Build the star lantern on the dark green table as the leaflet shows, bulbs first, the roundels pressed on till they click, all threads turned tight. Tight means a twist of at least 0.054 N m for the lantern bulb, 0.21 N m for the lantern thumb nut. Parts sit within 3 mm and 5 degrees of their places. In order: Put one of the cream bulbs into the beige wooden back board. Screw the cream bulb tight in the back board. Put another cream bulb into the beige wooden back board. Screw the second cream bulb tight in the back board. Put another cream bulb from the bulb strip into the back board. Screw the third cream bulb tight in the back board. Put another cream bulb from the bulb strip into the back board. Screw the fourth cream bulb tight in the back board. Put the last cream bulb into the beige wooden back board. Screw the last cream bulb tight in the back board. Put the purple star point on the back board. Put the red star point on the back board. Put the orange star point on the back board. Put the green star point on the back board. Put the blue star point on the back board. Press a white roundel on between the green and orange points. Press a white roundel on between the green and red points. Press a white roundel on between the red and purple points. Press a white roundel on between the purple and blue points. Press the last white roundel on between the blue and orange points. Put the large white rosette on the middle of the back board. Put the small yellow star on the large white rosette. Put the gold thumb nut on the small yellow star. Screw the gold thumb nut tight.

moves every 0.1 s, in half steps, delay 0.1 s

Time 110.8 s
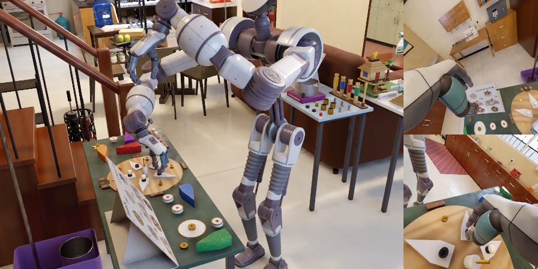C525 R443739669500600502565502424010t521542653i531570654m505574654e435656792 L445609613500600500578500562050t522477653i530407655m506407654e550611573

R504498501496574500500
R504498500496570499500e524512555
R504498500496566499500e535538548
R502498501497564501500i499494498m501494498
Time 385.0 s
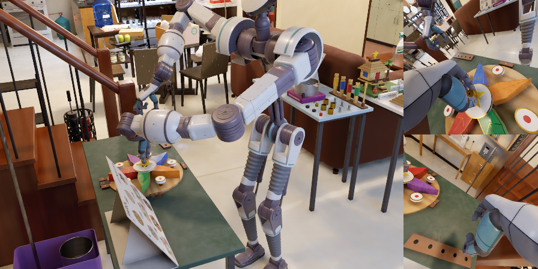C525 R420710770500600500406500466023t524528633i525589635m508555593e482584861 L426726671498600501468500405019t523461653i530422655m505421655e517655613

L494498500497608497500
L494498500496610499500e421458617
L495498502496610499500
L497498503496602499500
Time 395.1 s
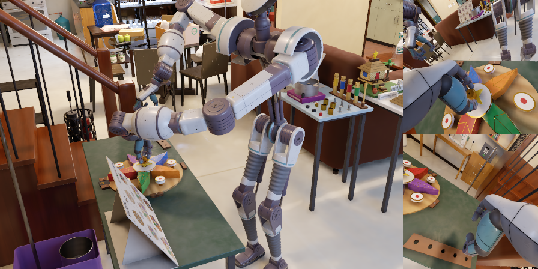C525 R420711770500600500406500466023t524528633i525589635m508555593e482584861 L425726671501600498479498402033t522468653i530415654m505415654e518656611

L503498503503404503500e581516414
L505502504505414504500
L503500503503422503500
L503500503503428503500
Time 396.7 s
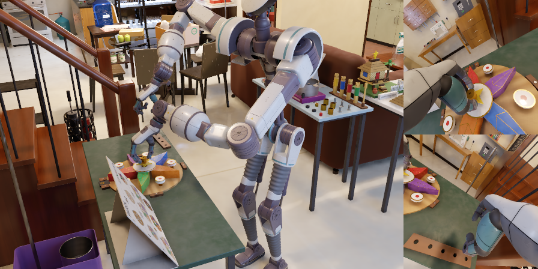C525 R420710770500600500406500466023t524528633i525589635m508555593e482584860 L425726672500600502580499560033t522468653i530415655m505415654e534679611

L497500501494442500500e464516563
L499500502496466500500
hold
L502502501496496499500
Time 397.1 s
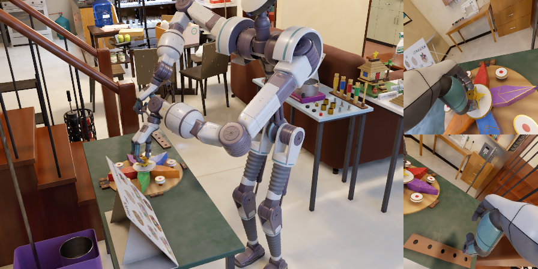C525 R420710770500600500406500466023t524528633i525589635m508555593e482584861 L425726672499600501559500581033t522468653i530415655m505415654e530682620

hold
hold
L499500502m500501500
Lt500497500i500504500m500504500
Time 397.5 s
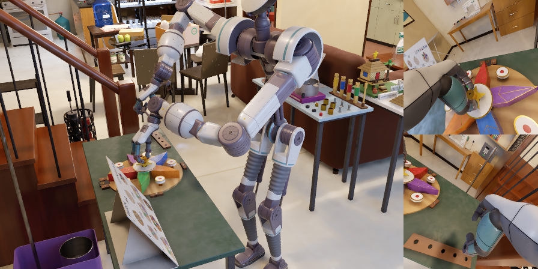C525 R420710770500600500406500466023t524528633i525589635m508555593e482584861 L425726672500600499558501581033t522468653i530415655m505415654e529681620

L499500502502502501500t500496500i500505500m500505500
Lm500505500
L500500500500504500500t499497500i500502500m500505500
L500500500500506500500t499497501i500499500m500505500
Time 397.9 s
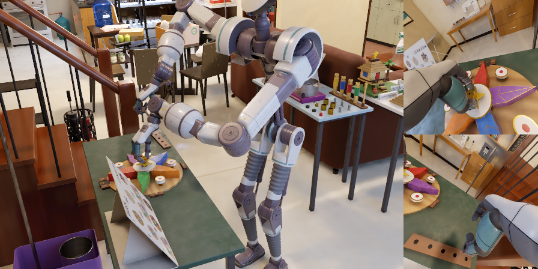C525 R420710770500600500406500466023t524528633i525589635m508555593e482584861 L425726673500600500560500580024t522464653i530419655m505420655e529681620

L502500501500516500500m500501500
L502500501500530500500t500499500i500502500m501501500
L503500499500552500500t501495498i500506499m501503498e524478445
L503500499502572501500t501495498i500507499
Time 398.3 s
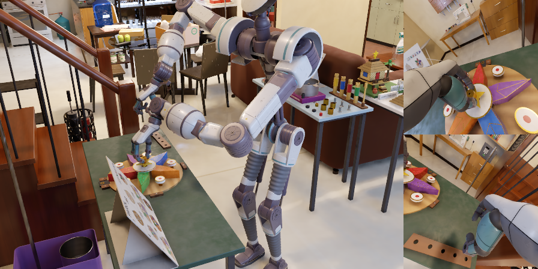C525 R420710770500600500406500466023t524528633i525589635m508555593e482584861 L425726673500600499577501564022t522463653i530419655m506421655e532679613

L503500497503592499500i499505499e544458416
L505500498503604499500t500495498m500503499
L505500498504600500500t499493498i499506498e534442425
L505500498504592500500t499492498i500507498m500504499
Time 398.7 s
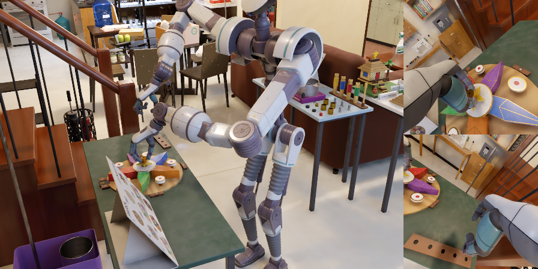C525 R420710770500600500406500466023t524528633i525589635m508555593e482584861 L426726673501600498600499499020t523462652i530420655m506422654e540668597

L503500497504584500500t499490498i500509498
L501500496504574500500t500490497i500509497e493432469
L500500494504566500500
L500500494503562497500m501504498
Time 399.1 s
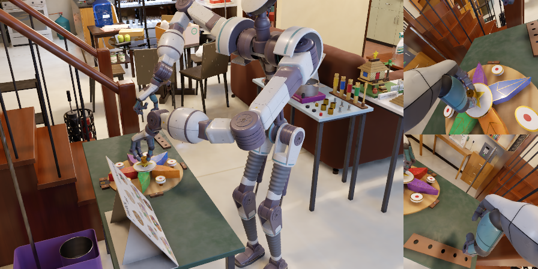C525 R420710770500600500406500466023t524528633i525589635m508555593e482584861 L426726672499600498584500445019t522461652i530421654m505423654e539655591

L500500496503562497500i499508498
L500498496503564499500
L500498496503564499500
L499498497503568499500
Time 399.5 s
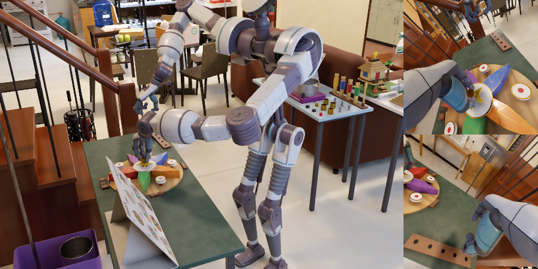C525 R420710770500600500406500466023t524528633i525589635m508555593e482584861 L426726671499600499550500413019t523461652i530420655m506422654e534655594

L497498497501578498500e454524557
L497498497501584498500
L497498497499592497500t498491498
L494498498499602497500
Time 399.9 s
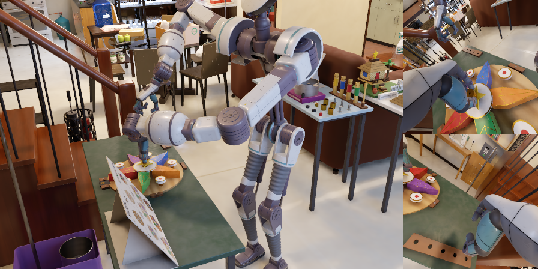C525 R420710770500600500406500466023t524528633i525589635m508555593e482584861 L426726671499600500491500400019t522461652i530420655m506422654e523658607

L494498498499608497500
L496498499496610499500e409456617
L496498500496612499500
L496498500496612499500
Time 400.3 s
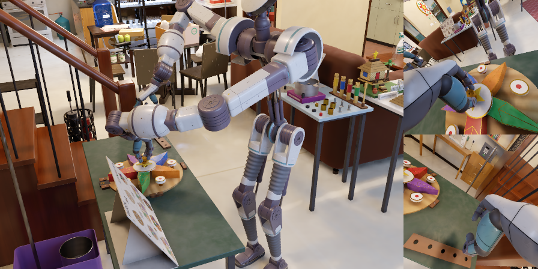C525 R419710770500600500406500466023t524528633i525589635m508555593e482584861 L425726671499600502421500438019t521461652i530420655m506422654e506650630

L497498503496604499500e450464588
L497496503494590498500
L497496501494560498500
L498496499496526499500
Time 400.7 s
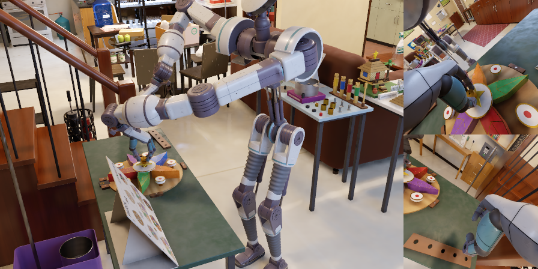C525 R420710770500600500406500466023t524528633i525589635m508555593e482584861 L424726671500600501400500497020t521461653i530421655m506422654e498645643

Lm500505499
L500498500t499495498i500506498m500503499
Li500505498m500503499
Lt500498499i500502499m500501499
L500496500t500499500i499500500m501500500
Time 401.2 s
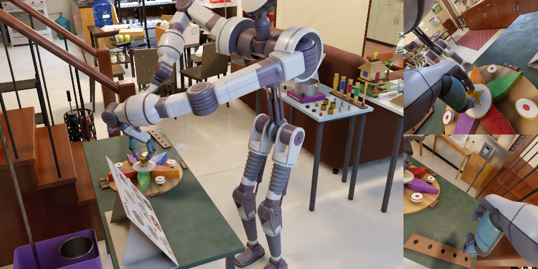C525 R420710770500600500406500466023t524528633i525589635m508555593e482584861 L424726671500600500400500499020t521462652i530421654m505422654e498645644

Lt500500501i500499500m500499500
L500498500500498500500i500499500m500499500
Lt500501500i500499500m500499500
L500500500500496500500t500502499i500498500m500498499
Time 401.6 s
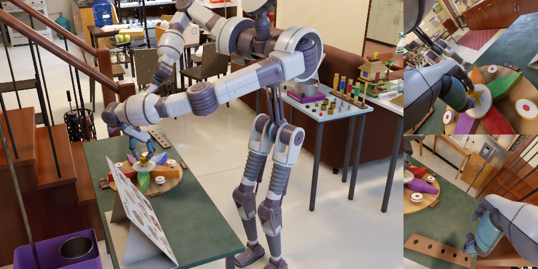C525 R420710770500600500406500466023t524528633i525589635m508555593e482584861 L424726671500600500400500498023t521463653i530419654m505420655e498645643

L500500500500486500500t500505499i500496500m500495499
L501500498500474500500t500504500i500495500
L503500499500452500500i500498500m500497500
L503500499500428500500
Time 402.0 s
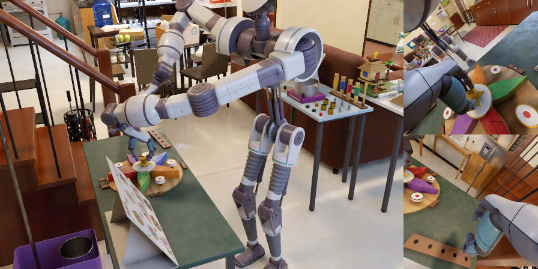C525 R420710770500600500406500466023t524528633i525589635m508555593e482584861 L424726671500600499402500478032t521467653i530414655m505415654e499647641

L503502497500408500500t501501501
L504502495502396501500e556538402
L506500496502392501500m500500501
L505498498502390501500e584532381
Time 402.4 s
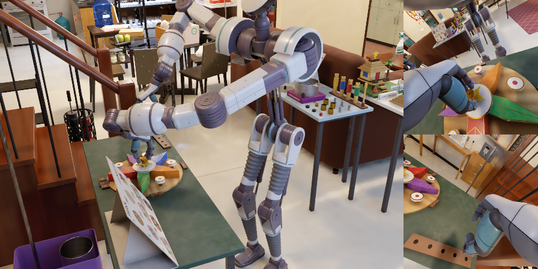C525 R420710770500600500406500466023t524528633i525589635m508555593e482584861 L425726671501600498442499418033t521468654i530415654m505415654e510654623

L504500501503392503500
L504498501503396503500e592526399
L506498502503404503500
L504498501503414503500
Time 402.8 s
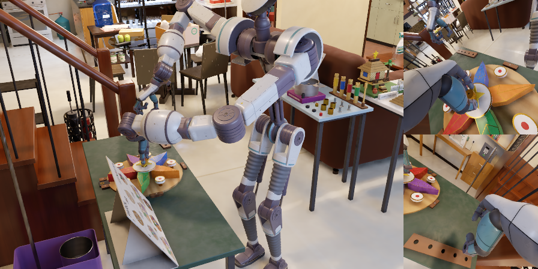C525 R420710770500600500406500466023t524528633i525589635m508555593e482584861 L426726671501600498515497401033t521468654i530415654m505415655e527658603

L503500503505420504500e561504443
L501500503503426503500e548488450
L501498503501430503500e531474459
L503502503501434503500
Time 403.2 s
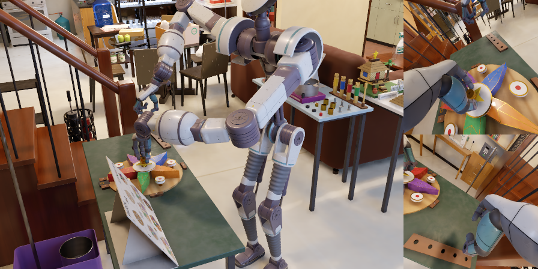C525 R420710770500600500406500466023t524528633i525589635m508555593e482584861 L426726671501600499566498424033t521468654i530415654m505415655e536656593

L503500503501436503500
L501500503499436502500
L500500504499434502500
L500502506499432504500
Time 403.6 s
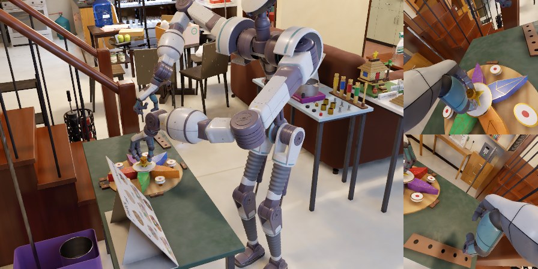C525 R420710770500600500406500466023t524528633i525589635m508555593e482584861 L426726672501600500593499464033t521468654i530415654m505415655e540659591

L499500504497422503500
L497498503497410501500e486554546
L496500505497400501500
L496500505496396500500e454552583
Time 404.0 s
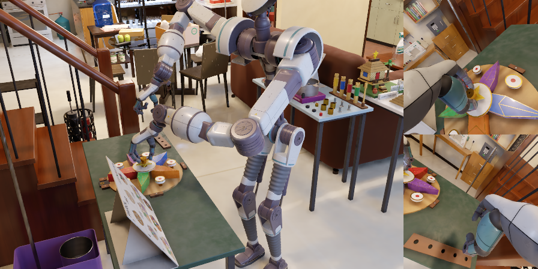C525 R420710770500600500406500466023t524528633i525589635m508555593e482584861 L426726672501600502596499527033t521468654i530415655m505415655e538671601

L496500505494402500500
L495498502494416500500e452530582
L497500501494440500500
L499498502496466500500
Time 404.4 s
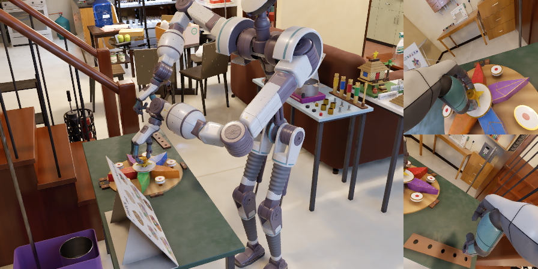C525 R419710770500600500406500466023t524528633i525589635m508555593e482584861 L425726672500600501563499577033t521468654i530415655m505415655e530679616

L502500501496486499500
L500500500496496499500
L500500500
hold
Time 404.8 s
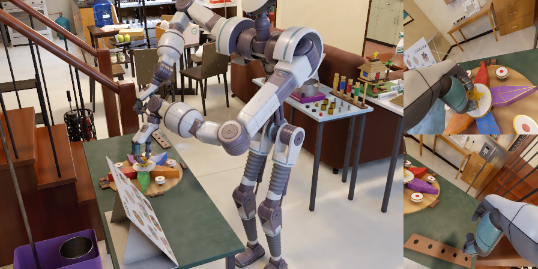C525 R420710770500600500406500466023t524528633i525589635m508555593e482584861 L425726672500600500558500581033t521468654i530415655m505415655e528679619

L500500500500500500500t500498500m500501500
Lt500495500i500504500m500505500
L498500499t500494500i500505500m500506500
L499502502500502500500t500494500i500505500m500506500
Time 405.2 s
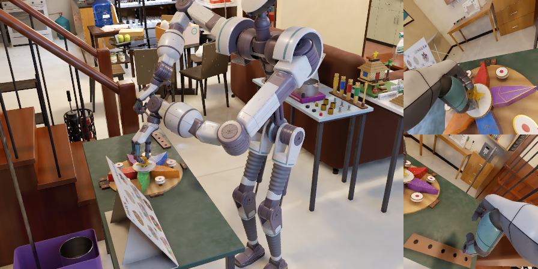C525 R420710770500600500406500466023t524528633i525589635m508555593e482584861 L425726672500600500558500581026t522464654i530418655m505419655e528679619

L499500502t500495500i500502500m500506500
L500500500500502500500t500498499m500501499
L500500500500504500500t500494498i500505499m501503499
L502500501500514500500t501490497i499507498m501503498
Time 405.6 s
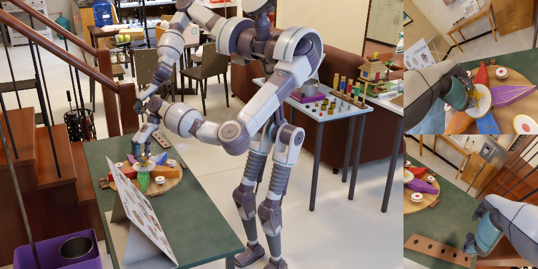C525 R420710770500600500406500466023t524528633i525589635m508555593e482584861 L425726672500600500560500580022t522462653i530419655m505421655e529679618

L502500501500526500500
L502500501500544500500i499507498m500505498e521480452
L502500501502566501500t500490497i500508498
L503500499502586501500e543460418
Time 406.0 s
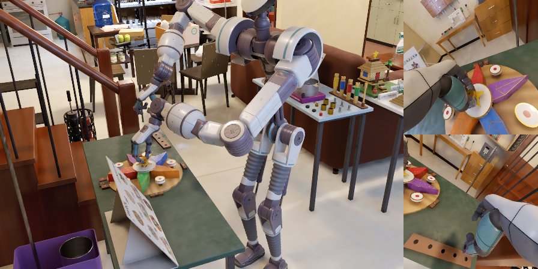C525 R420710770500600500406500466023t524528633i525589635m508555593e482584860 L425726673500600499582500557020t522461653i530420654m505422654e533675609

L505500498503602499500t500488497i500508498m501505498
L503500497504602500500t500487496i500509497m501506498e539444423
L503500497504592500500
L503500497504584500500i499509498
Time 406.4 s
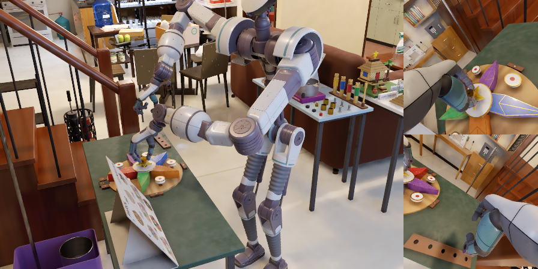C525 R420710770500600500406500466023t524528633i525589635m508555593e482584861 L426726672500600498599499488019t523460653i531420654m506421654e539664594

L503500499504576500500t499488497e496434466
L501500496504566500500
L500500496505562498500
L500500496503562497500
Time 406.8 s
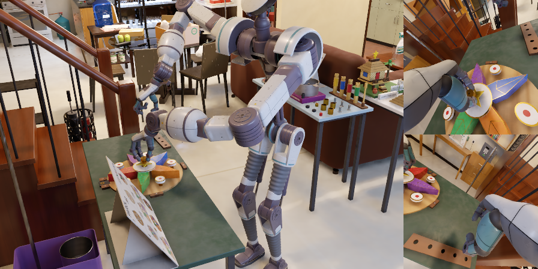C525 R420710770500600500406500466023t524528633i525589635m508555593e482584861 L426726672500600499580500441019t522460653i530420655m505422654e537652590

L500500496503562499500
L498500495503562499500e476502523
L498500495501562498500
L497500497501570498500e465536551
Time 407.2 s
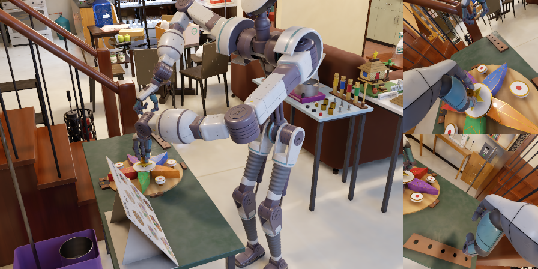C525 R420710770500600500406500466023t524528633i525589635m508555593e482584861 L426726671499600499545500411019t522460653i530420655m506422655e532652594

L499500497501582498500
L497500497501592498500
L496500499499600497500
L496500499499606497500
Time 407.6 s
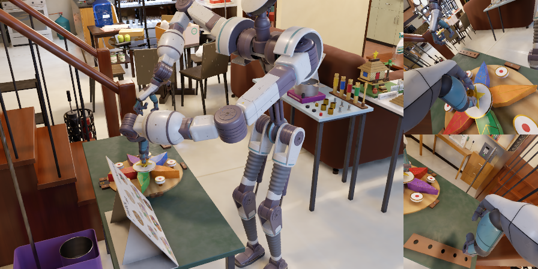C525 R420710770500600500406500466023t524528633i525589635m508555593e482584860 L425726670499600501481501402019t522460653i530420655m505421655e520656609

L496500500498610499500e407460614
L496500500496610499500
L496498500494612498500
L495498502496608499500
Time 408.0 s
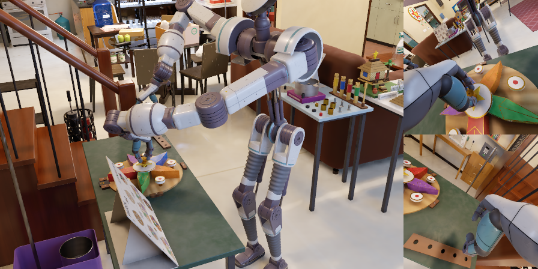C525 R420710770500600500406500466023t524528633i525589635m508555593e481584860 L425726670499600502415500447019t522460653i530420655m505421655e504649632

L497498503496596499500
L497498501496576499500
L499498502494542498500
L500498500496514500500
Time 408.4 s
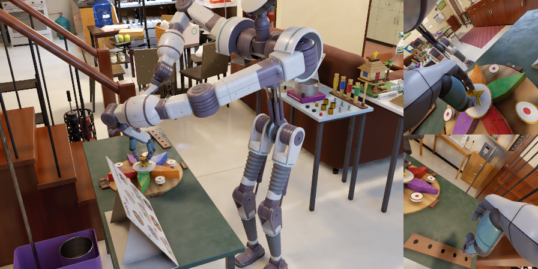C525 R420710770500600500406500466023t524528633i525589635m508555593e482584860 L424726671500600501400500498019t522461653i530421655m505422655e498645643

hold
L500498500
Lt499492498i500506499m500504499
Lt500498500i500501500m500501500
Lt500501500i500499500m500499500
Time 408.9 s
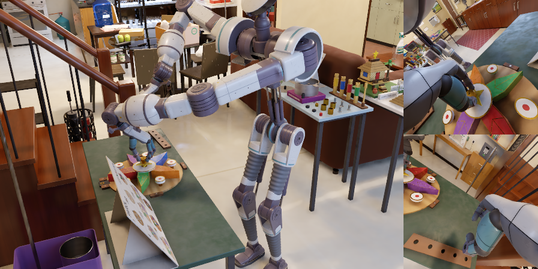C525 R420710770500600500406500466023t524528633i525589635m508555593e482584861 L424726671500600500400500499021t522461654i530420655m505421655e498645643

hold
L500500500500498500500t500501500i500499500m500499500
L500500500500496500500m500499500
L500500500500492500500t500504500i500496500m500496500
L501500498500482500500t500506499i499494499m501494499
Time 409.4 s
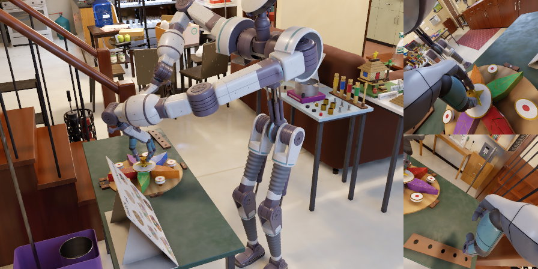C525 R420710770500600500406500466023t524528633i525589635m508555593e482584861 L424726671500600500400500497024t522463654i530418655m505419655e498646643

L501500498500464500500t499506500i499494499
L503500499500440500500i500498500m500498500e515512467
L503500497500418500500i500502500
L504500495500402500500m500501500e544530416
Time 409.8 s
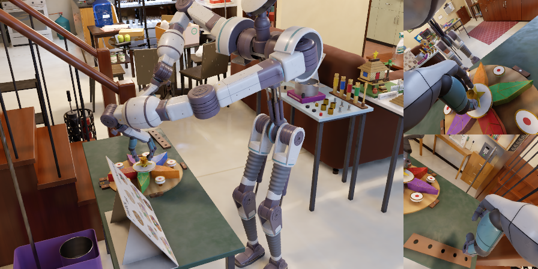C525 R420710770500600500406500466023t524528633i525589635m508555593e482584861 L424726671500600499407499464035t522469653i530412655m506414655e502648636

L506502496502392501500i500502500
L505500498504390501500e578542385
L505498498504392501500
L504498501504394501500e592536399
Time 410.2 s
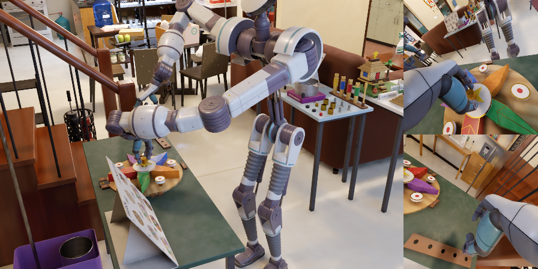C525 R420710770500600500406500466023t524528633i525589635m508555593e482584861 L425726670500600498460498408034t522469654i530415655m506415654e516656615

L504500501503398503500
L504498501503408503500e580518422
L503500503503418503500
L503500503503422503500
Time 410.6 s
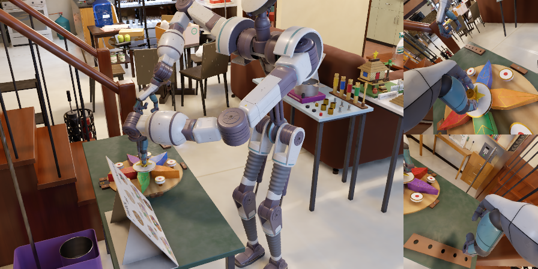C525 R420710770500600500406500466023t524528633i525589635m508555593e482584861 L426726671501600498530498405034t522469654i530415655m506415654e532660599

L503500503503428503500e550512462
L503500503503432503500
L503502503501434503500
L501500503499432502500
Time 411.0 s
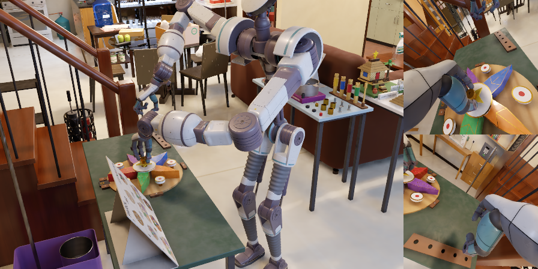C525 R420710770500600500406500466023t524528633i525589635m508555593e482584861 L426726671501600500574499433034t522469654i530415655m506415654e540662593

L500500504499430502500
L500500504499430502500
L499500504497422503500
L497500503497414503500
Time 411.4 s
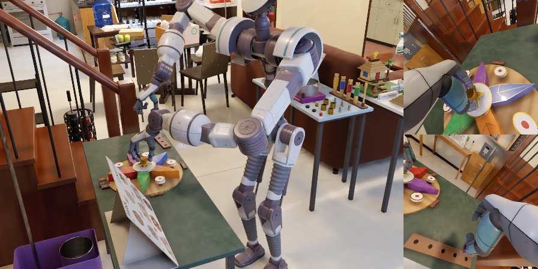C525 R420710770500600500406500466023t524528633i525589635m508555593e482584861 L426726671501600501598499479034t522469654i530415655m506415654e543670596

L496500505497406501500
L496498505496398500500e460552583
L496500505494398500500
L496498505494412500500e450532588
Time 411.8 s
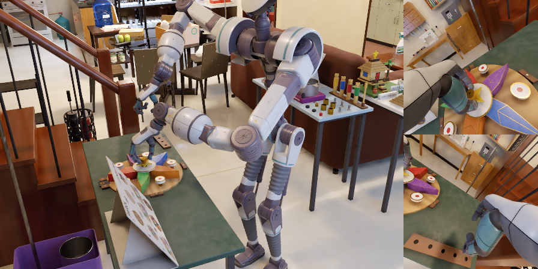C525 R420710770500600500406500466023t524528633i525589635m508555593e482584861 L425726672500600502587499549034t521469654i530415655m506415654e537682612

L499500504496434500500
L497498501496458500500
L500500500496480499500
L500500500496492499500
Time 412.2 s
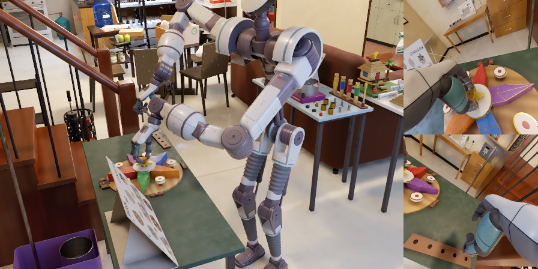C525 R420710770500600500406500466023t524528633i525589635m508555593e482584861 L425726672499600501559499580034t522469654i530415655m506415654e531686622

hold
hold
hold
L500500500498502499500t500496500i500504500m500503500
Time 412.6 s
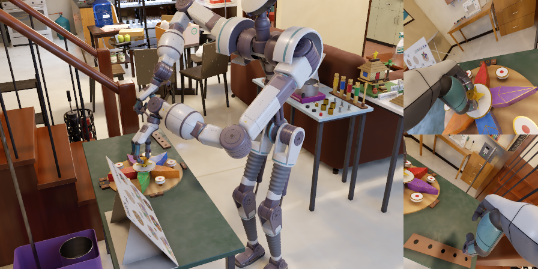C525 R420710770500600500406500466023t524528633i525589635m508555593e482584861 L425726672500600500558500582034t522469654i530415655m506415654e531686623

L499500502t500494500i500505500m500505500
L501500503500502500500i500506500m500505500
Lt500495500i500506500m500505500
L500502500500504500500t500495500i500501500m500501500
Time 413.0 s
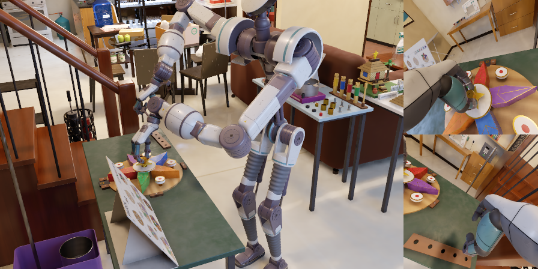C525 R420710770500600500406500466023t524528633i525589635m508555593e482584861 L425726673500600499559500581024t522464654i530419655m506419655e531685623

L500502500500506500500t500499500i500503500m500501500
L502500501500516500500t501489496i500509497m500504498e506490479
L502500501500530500500t502478493i500517495m500508497
L502502501503552499500t502475491i499519493m500509496
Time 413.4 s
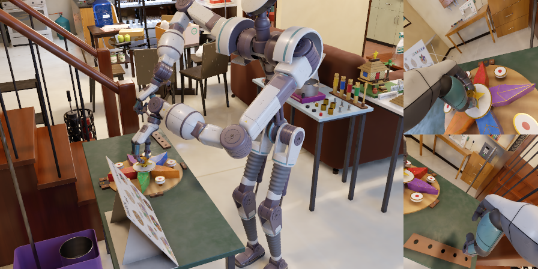C525 R420710770500600500406500466023t524528633i525589635m508555593e482584861 L425726673500600499566501575020t522461653i530421655m506420654e532684619

L503500499503572499500t501478493i499516495e537472429
L505500498502590501500t502477492
L505500498504600501500t502474491i499517494m501509497e544452412
L503500497504600500500t502473490i499518493
